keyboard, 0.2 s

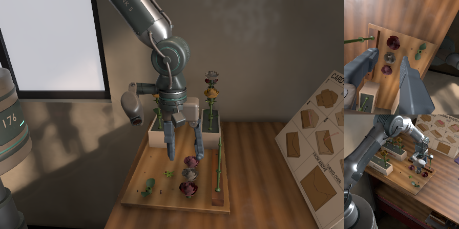R -7 351 530, -1 100 0, -99 -1 14, 54. Base. Camera 1302, -2 41 91, 100 4 0

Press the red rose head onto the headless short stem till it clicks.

> d5 f29 s20
